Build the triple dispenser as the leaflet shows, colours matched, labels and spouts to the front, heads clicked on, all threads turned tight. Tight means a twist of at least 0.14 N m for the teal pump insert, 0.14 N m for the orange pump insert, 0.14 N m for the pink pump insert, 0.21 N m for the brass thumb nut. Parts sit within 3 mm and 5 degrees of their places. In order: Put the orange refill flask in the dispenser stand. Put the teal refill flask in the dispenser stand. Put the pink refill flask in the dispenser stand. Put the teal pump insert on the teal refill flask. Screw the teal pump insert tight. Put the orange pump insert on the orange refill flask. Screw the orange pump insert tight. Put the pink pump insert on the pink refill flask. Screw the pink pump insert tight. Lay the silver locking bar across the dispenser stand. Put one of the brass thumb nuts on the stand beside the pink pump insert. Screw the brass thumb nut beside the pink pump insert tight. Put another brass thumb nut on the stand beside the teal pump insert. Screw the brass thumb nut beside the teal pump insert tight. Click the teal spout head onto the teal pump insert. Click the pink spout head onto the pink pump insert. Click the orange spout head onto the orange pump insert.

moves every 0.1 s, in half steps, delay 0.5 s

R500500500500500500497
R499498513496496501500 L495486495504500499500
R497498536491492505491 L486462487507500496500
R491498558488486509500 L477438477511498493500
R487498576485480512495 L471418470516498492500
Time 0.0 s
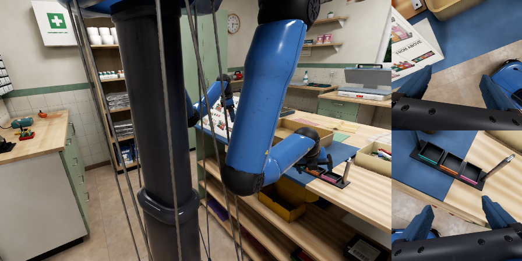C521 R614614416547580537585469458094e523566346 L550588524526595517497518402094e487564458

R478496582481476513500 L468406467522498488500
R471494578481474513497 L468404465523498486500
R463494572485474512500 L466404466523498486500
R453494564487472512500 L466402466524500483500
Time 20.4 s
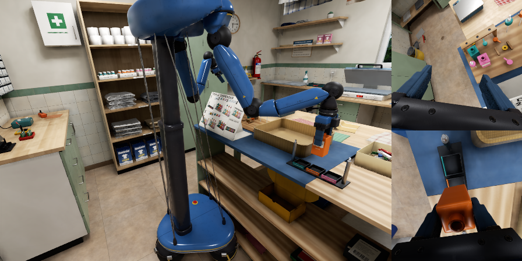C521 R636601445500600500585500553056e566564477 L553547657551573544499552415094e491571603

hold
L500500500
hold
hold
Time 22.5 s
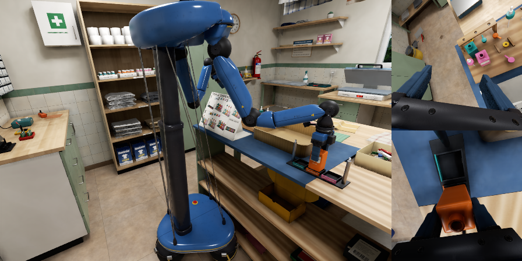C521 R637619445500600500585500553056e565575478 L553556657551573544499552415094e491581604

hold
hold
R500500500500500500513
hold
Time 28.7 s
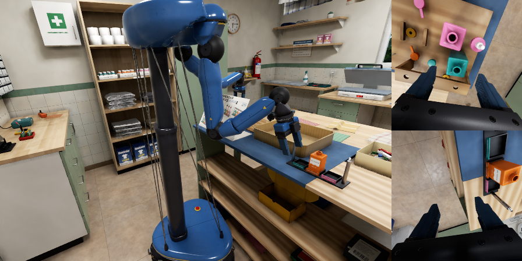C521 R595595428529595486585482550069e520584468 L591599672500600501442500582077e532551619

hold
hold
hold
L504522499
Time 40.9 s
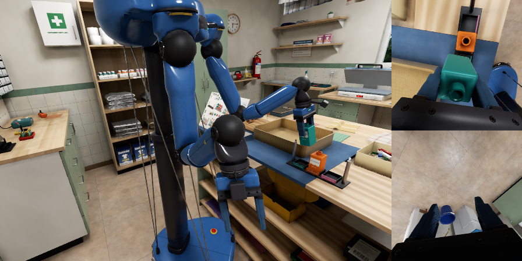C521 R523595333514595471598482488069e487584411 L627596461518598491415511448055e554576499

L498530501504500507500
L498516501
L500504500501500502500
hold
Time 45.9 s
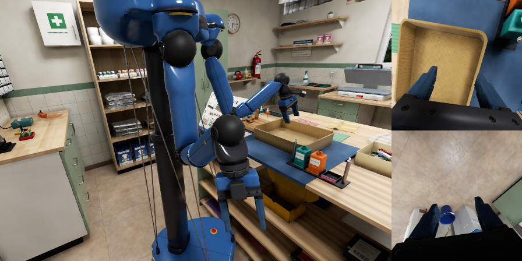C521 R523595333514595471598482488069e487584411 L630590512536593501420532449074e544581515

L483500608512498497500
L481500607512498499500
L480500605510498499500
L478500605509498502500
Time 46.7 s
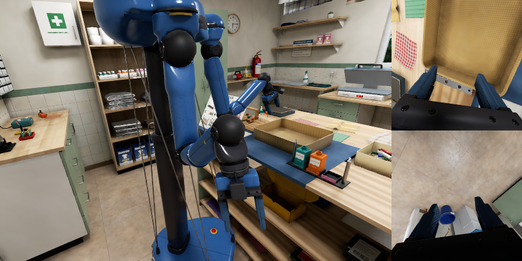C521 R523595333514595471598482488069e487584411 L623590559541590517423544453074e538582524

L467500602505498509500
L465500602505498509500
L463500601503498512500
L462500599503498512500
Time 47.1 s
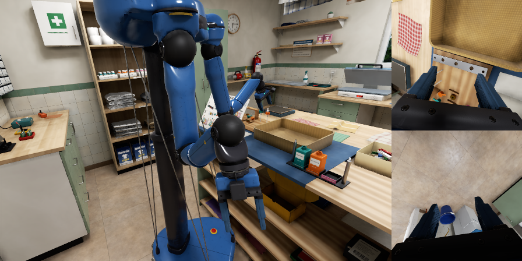C521 R523595333514595471598482488069e487584411 L617590583538590522422544456074e540581531

L462500599503498512500
L462500599503500512500
L460502600503500510500
L458508598499498511500
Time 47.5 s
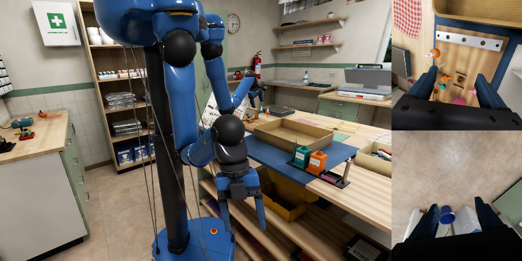C521 R523595333514595471598482488069e487584411 L609590605531592524419539456074e544578542

L457514594495498514500
L453522589492500517500
L452530583486500516500
L453540571480500518500
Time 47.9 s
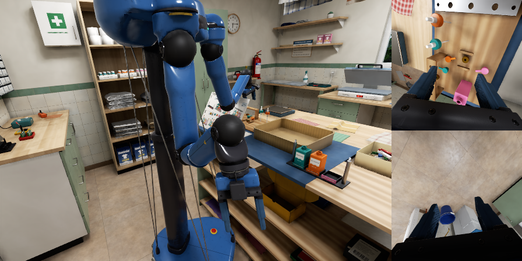C521 R523595333514595471598482488069e487584411 L601590628524594526416533456074e546572554

L453546558476500519500
L461542541477500514500
L471532522482500511500
L484520508489500507500
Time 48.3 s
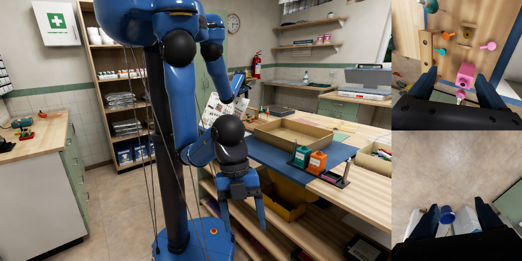C521 R523595333514595471598482488069e487584411 L590596648512597519414520454074e548562569

hold
hold
hold
hold
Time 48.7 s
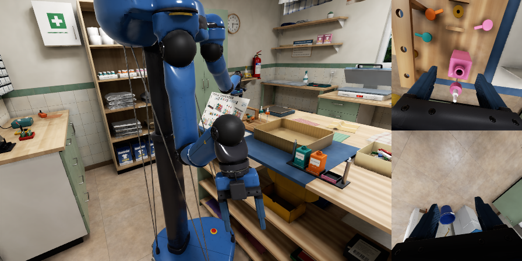C521 R523595334514595471598482488069e487584411 L581605657501600502412502452074e549549583

hold
L501500502
hold
hold
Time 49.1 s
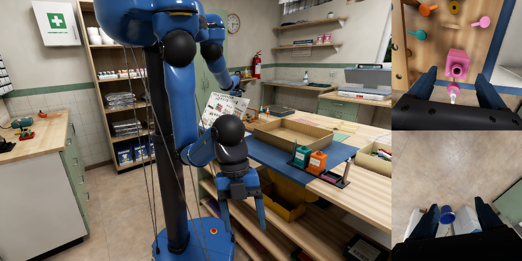C521 R523595333514595471598482488069e487584411 L581605657500600500412500452074e549547584

hold
L501516498
L501532496
L501542496500498500500
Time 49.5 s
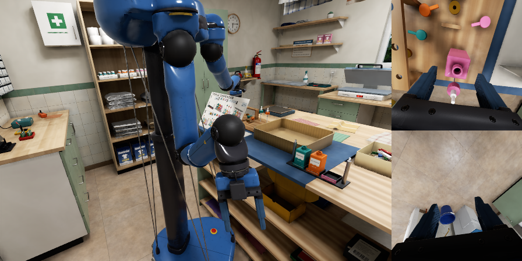C521 R523595334514595471598482488069e487584411 L581606658500600500412500452074e549547584

L501546498
L499544498
L500538500
L500530500
L500522500
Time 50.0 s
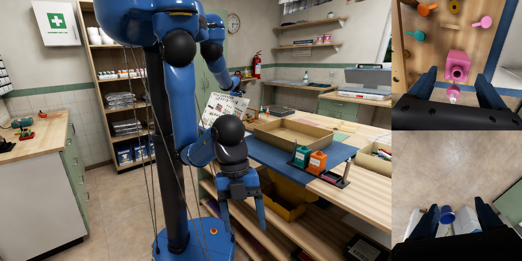C521 R523595333514595471598482488069e487584411 L581610657500600500412500452074e549547584

hold
L500502500
L499500498500500500460
L499500498500500500460
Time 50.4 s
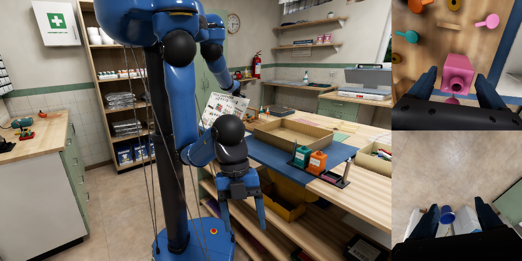C521 R523595333514595471598482488069e487584411 L581620657500600500413500451074e550545585

L500498500500500500460
hold
hold
L500500500500500500460
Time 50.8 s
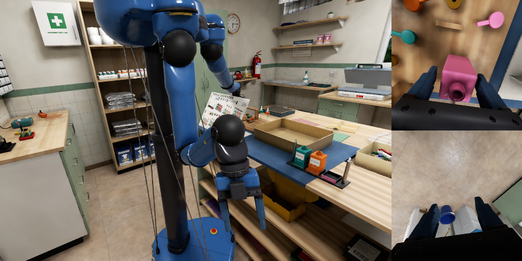C521 R523595333514595471598482488069e487584411 L581622657500600500413500451074e550545585

L500500500500500500490
L498500501500500500490
L498500501500500500490
L500500500
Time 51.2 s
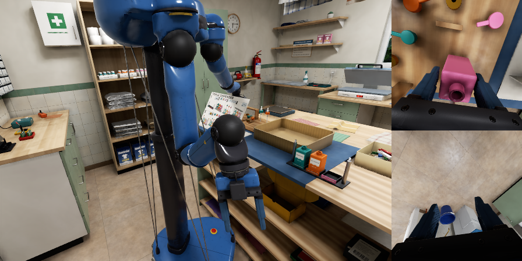C521 R523595333514595471598482488069e487584411 L581622657500600500413500451056e550545585

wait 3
L501478498
L504456493502500499500
L509448479505500497500
L514446465509500494500
L517444456511500493500
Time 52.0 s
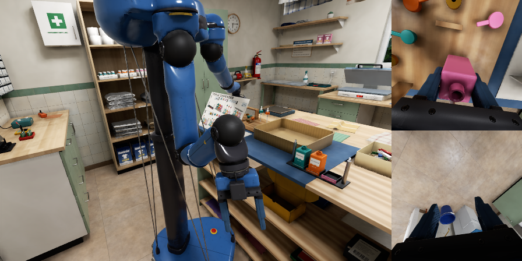C521 R523595333514595471598482488069e487584411 L581622657500600500413500451055e550545585

L524438442514500492500
L530436428516500490500
L536446416512498491500
L537458407508498490500
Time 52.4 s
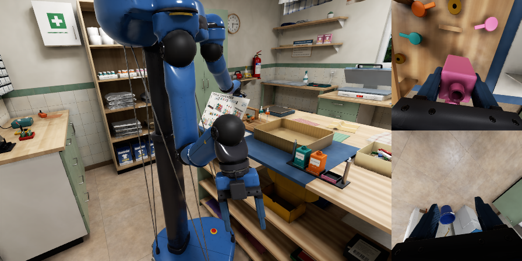C521 R523595334514595471598482488069e487584411 L583613654502600503413503451055e548555577

L540472400504500491500
L539482398500500492500
L541488398498500492500
L541494398498500492500
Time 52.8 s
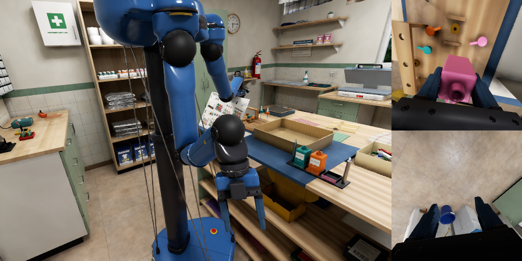C521 R523595333514595471598482488069e487584411 L588599640509598515413515452055e547567563

L541498396496500493500
L540500394494500493500
L540500394494502493500
L541500396496502493500
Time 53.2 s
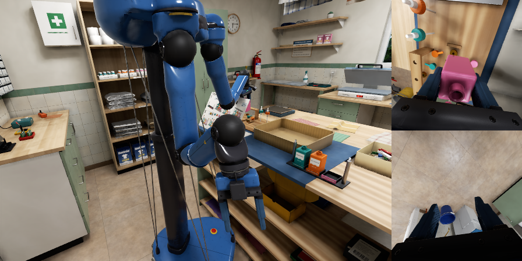C521 R523595333514595471598482488069e487584411 L597593619516597518415522452055e546574550

L540500394496500493500
L541500396494500493500
L541500396495500495500
L541500396495500495500
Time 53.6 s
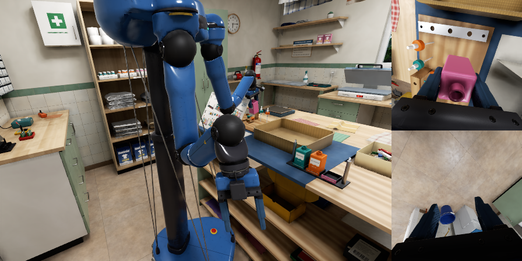C521 R523595333514595471598482488069e487584411 L606593596520597515416525452055e544578538

L539500397495500495500
L538500395495500495500
L538500395493502498500
L539498397493502498500
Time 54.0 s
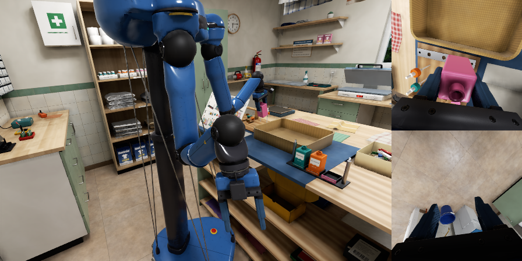C521 R523595333514595471598482488069e487584411 L614593573525596513417528451055e543580529

L539498397494500500500
L541500396492500500500
L540500394492500500500
L538500395492500502500
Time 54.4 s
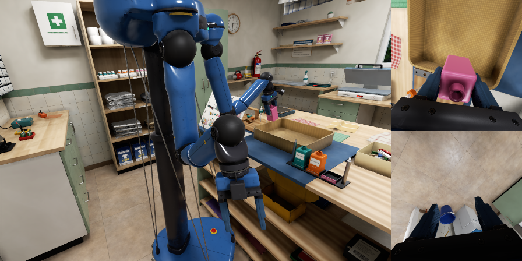C521 R523595333514595471598482488069e487584411 L623593549528596510418529450055e544581523

L536498395492500502500
L537498397492500502500
L539500397492502502500
L539500397492502502500
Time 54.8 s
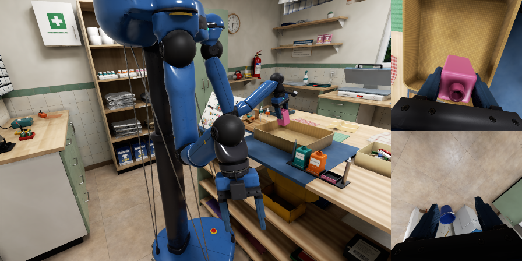C521 R523595333514595471598482488069e487584411 L631593526528596505418526449055e549580518

L536500395492500502500
L536500395493500504500
L536502395495500503500
L537506397495500505500
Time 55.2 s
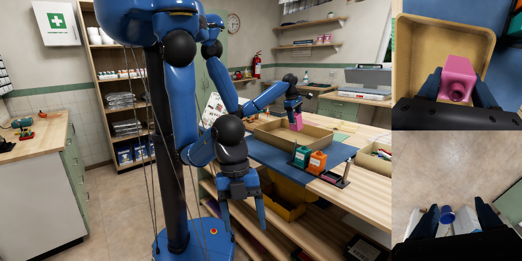C521 R523595333514595471598482488069e487584411 L640593503526597500417522448055e557576511

L535514400496500507500
L536520401499500511500
L532530409502500514500
L528538418504500515500
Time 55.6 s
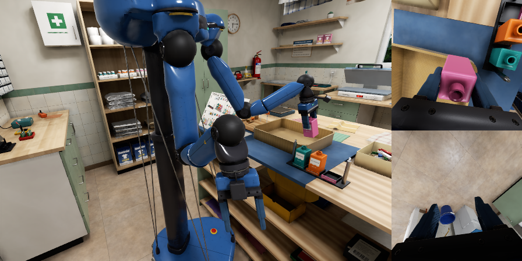C521 R523595333514595471598482488069e487584411 L648593480523597495417517447055e566570502

L519538433504500515500
L511532447504500514500
L505530455503500512500
L495528458505500509500
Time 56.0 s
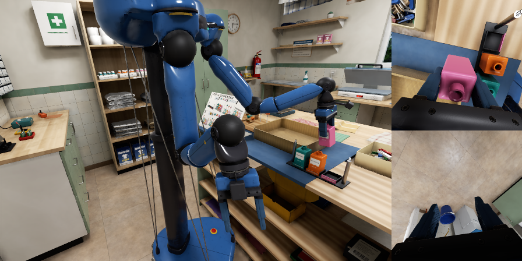C521 R523595333514595471598482488069e487584411 L655597458515599495416510447055e577559491

L476524463
L460522465501500502500
L454522469
L458518474
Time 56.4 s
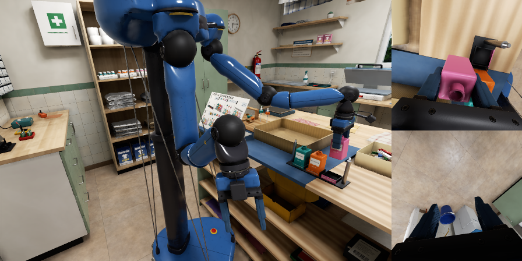C521 R524595333514595471598482488069e487584411 L659606443504600498415502447055e587544481

L464514481
L476508486
L490504494
L498502499
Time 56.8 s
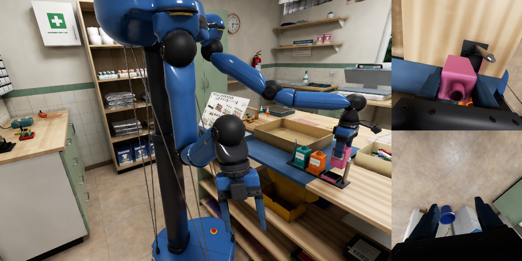C521 R523595333514595471598482488069e487584411 L653611435500600500415500447055e584544476

hold
hold
hold
hold
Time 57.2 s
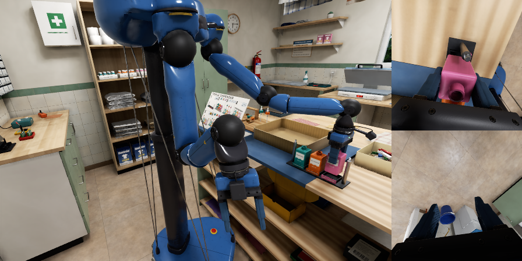C521 R523595333514595471598482488069e487584411 L646614431500600500415500447055e580548476

L498498501
hold
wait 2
L498508499
L498518499
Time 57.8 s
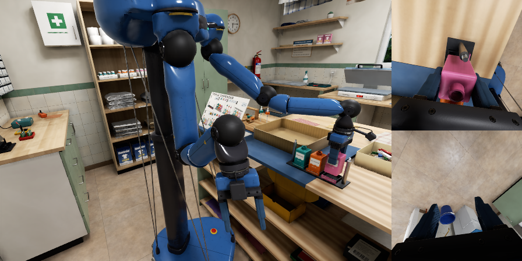C521 R523595333514595471598482488069e487584411 L646614431500600500415500447055e580548476

L499520498
L502516499
L500514500
L500514500
L498514501
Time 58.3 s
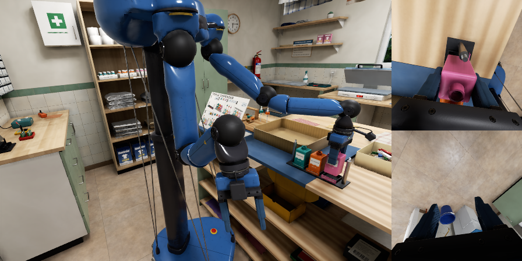C521 R523595333514595471598482488069e487584411 L645616431500600500415500447055e580548476

L498512501
L500508500
L500506500
hold
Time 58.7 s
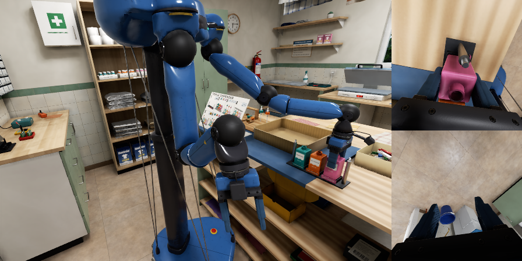C521 R523595333514595471598482488069e487584411 L646620430500600500415500447055e581547475

hold
hold
hold
hold
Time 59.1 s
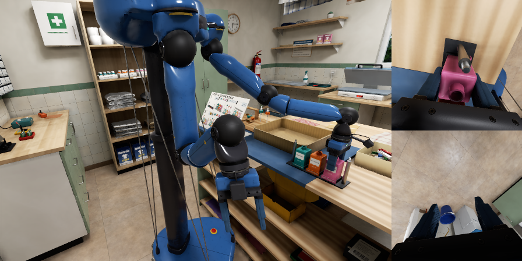C521 R523595333514595471598482488069e487584411 L646622430500600500415500447055e581546475

hold
L501502502
hold
hold
L500502500500500500513
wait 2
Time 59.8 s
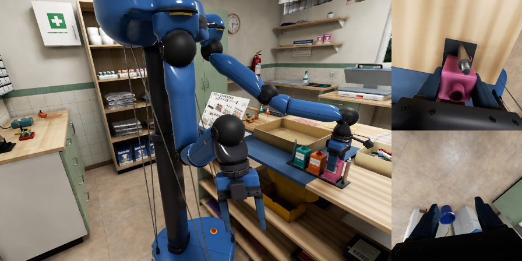C521 R523595333514595471598482488069e487584411 L646622430500600500415500447055e581546475

hold
L500500500
hold
L498488501
L498468501
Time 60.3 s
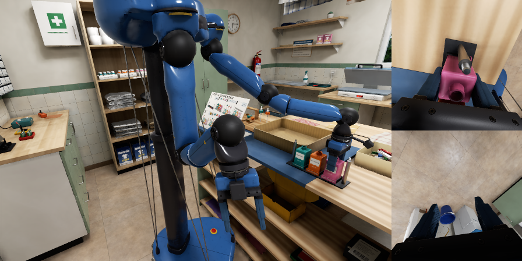C521 R523595333514595471598482488069e487584411 L646623430500600500415500447068e581546475

L500446508499500498500
L501426520499504496500
L500426546498508492495
L499442575496512486500
L498456594495516483491
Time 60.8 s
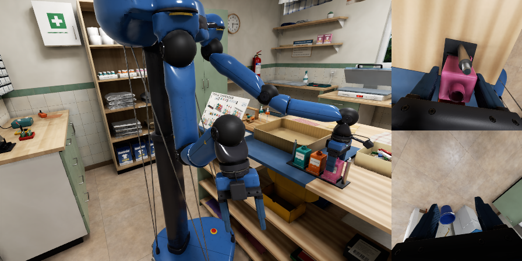C521 R523595333514595471598482488069e487584411 L645621430500600500415500447068e580548475

L500458601497518480500
L501460603499518482495
L499462604500518484500
L499466606502520485497
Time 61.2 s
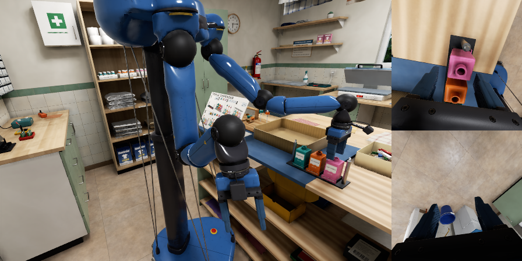C521 R523595333514595471598482488069e487584411 L646606437505600498413504451068e574558483

L500472608505520486500
L498478608507518488500
L496482611508518490500
L497486613511518493500
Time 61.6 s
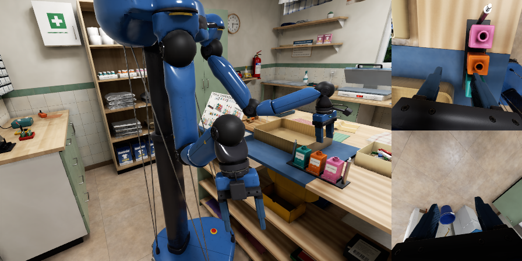C521 R523595334514595471598482488069e487584411 L645597459519598494409515462056e566569496

L495490613512518497500
L495494613514518498497
L494498611514518498497
L494500611515518500500
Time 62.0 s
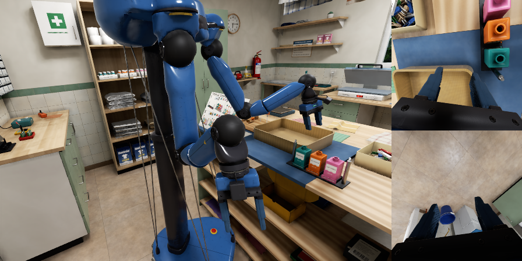C521 R523595333514595471598482488069e487584411 L645591483528596493406526477053e561574507

L495498613515516500500
L494500611515516500500
L494500611515518500500
L494500611515518502500
